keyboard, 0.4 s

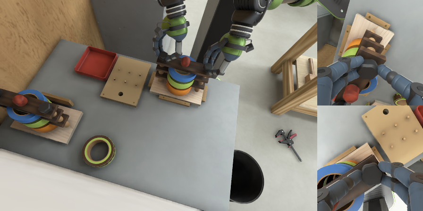R 51 513 445, -21 96 -17, -72 -4 69, 23, tips 0 -19 144, 12 21 147, -12 20 146. L 217 512 398, -27 96 1, 9 3 -99, 22, tips 0 19 144, 12 -18 146, -12 -23 146. Base. Camera 1521, 5 91 42, 100 -6 0

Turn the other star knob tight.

R> s1 e2 x15 L> k1 e2 x15 middle 0 0 -1
